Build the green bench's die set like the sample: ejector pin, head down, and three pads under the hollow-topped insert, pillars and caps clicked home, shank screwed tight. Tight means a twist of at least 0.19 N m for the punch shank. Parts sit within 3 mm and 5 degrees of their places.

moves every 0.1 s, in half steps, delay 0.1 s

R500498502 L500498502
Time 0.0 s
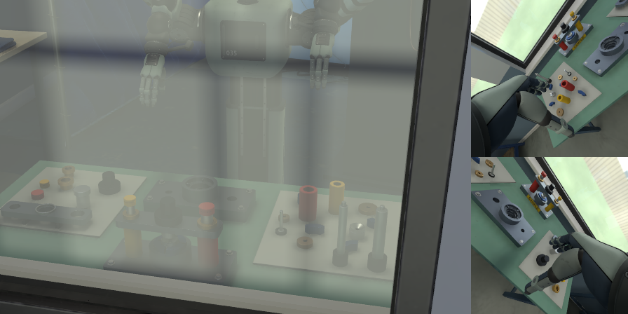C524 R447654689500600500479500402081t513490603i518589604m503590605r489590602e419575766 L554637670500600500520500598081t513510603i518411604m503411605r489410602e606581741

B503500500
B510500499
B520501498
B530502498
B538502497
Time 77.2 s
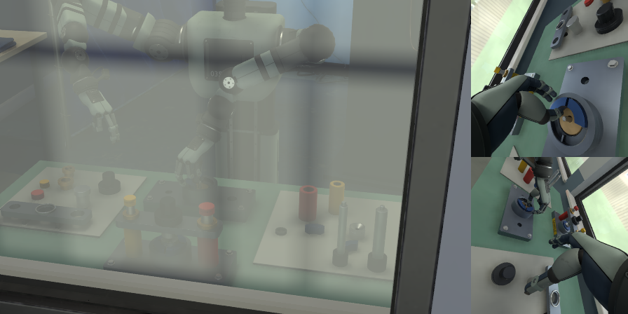C524 R416666655500600500564500423081t513489603i520589604m505590605r492534555e383596737 L473691635499600498574502567023t512479604i520443606m506443605r491466552e550607650

Lt500499500
hold
hold
L502486500t500503500i500497500m500497500
L506472501t500507500i500494500m500494500
L521460493502496502500t500508500i500493500m500493500
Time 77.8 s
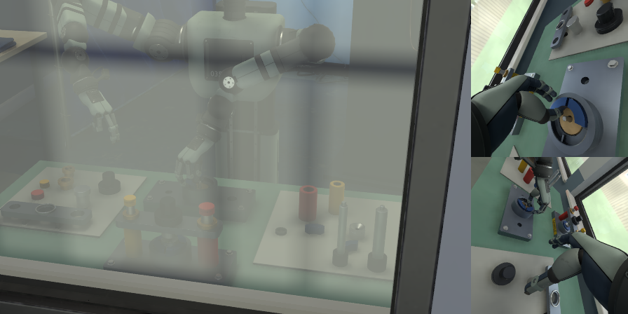C524 R416666655500600500564500423081t513489603i520589604m505590605r492534555e383596737 L473689635499600498574502567026t512479605i520442606m506441606r492466555e551605651

L540456486504492503500
L565456473504488503500
L582460465504486503500
L591466461505482505500
L593472461505480505500e588506521
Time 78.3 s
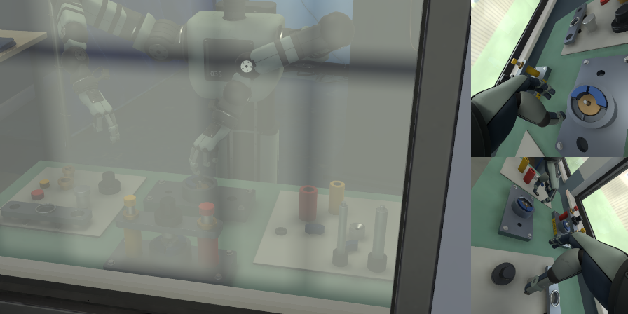C524 R416666655500600500564500423081t513489603i520589604m505590605r492534555e383596737 L488679629497600501567502574038t512486604i520436606m506435606r492466555e569599655

L595476461505480505500
L595480461505480505500
L595484461503478505500
L595488459503478507500
L595496461505478507500
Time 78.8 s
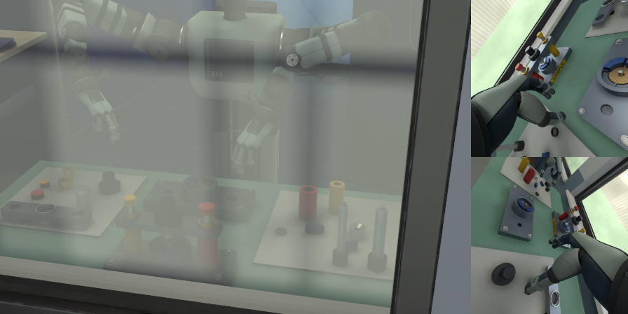C524 R416666655500600500564500423081t513489603i520589604m505590605r492534555e383596737 L510674620492600504553501585038t512486604i520436606m506435606r492466555e587602662

L595502461503478507500
L593510461503480507500
L593520461503480507500e545536527
L588534464503480505500e536542519
L580548467501482504500
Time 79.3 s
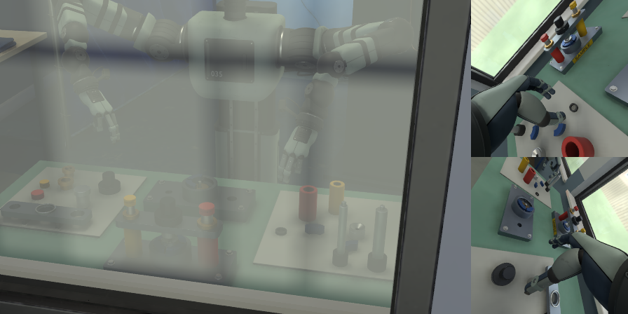C524 R416666655500600500564500423081t513489603i520589604m505590605r492534555e383596737 L537677608483598505533500594038t512486604i520436606m506435606r492466555e605612672

L562560475501486504500
L545566482501488504500
L525560492
L513550496
L506536501
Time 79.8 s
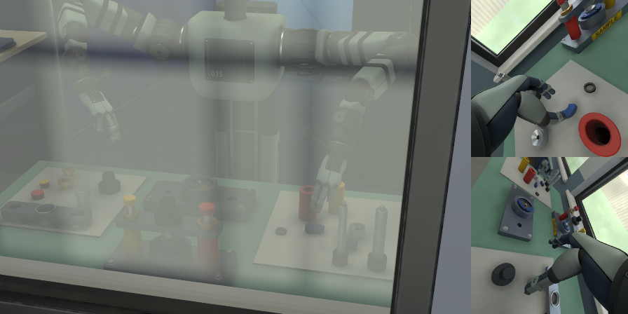C524 R416666655500600500564500423081t513489603i520589604m505590605r492534555e383596737 L549691603480598505524500597038t512486604i520436606m506435606r492466555e608618673

L502524502
L500512502
L500506502
hold
hold
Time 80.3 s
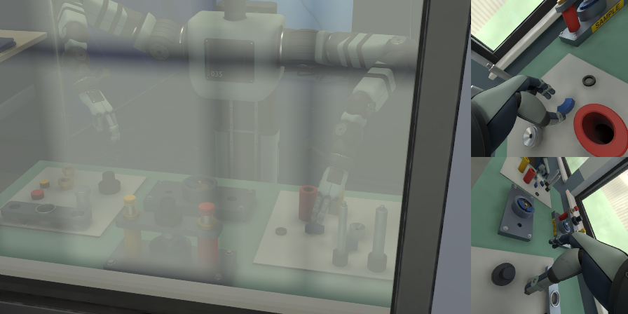C524 R416666655500600500564500423081t513489603i520589604m505590605r492534555e383596737 L550698603480598505524500597038t512486604i520436606m506435606r492466555e607620672

hold
hold
hold
L497498504
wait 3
L502510500500508500500t500496500i500505500m500504500
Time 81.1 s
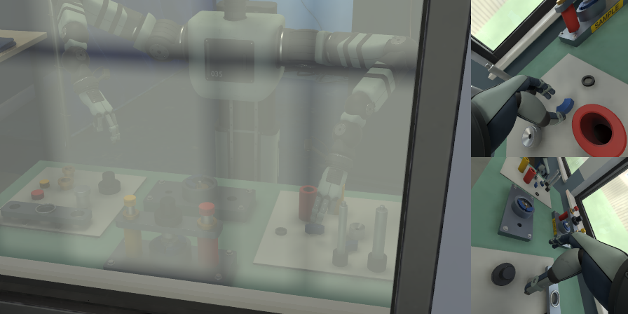C524 R416666655500600500564500423081t513489603i520589604m505590605r492534555e383596737 L550698603480598505524500597038t512486604i520436606m506435606r492466555e607620672

L502522500500514500500t500494500i500506500m500506500
L500526502500512498500i500506500m500506500
L497522504500508498500t500495500i500506500m500506500
L498516502500506500500t500496500i500506500m500506500
L500514502t500496500i500506500m500506500
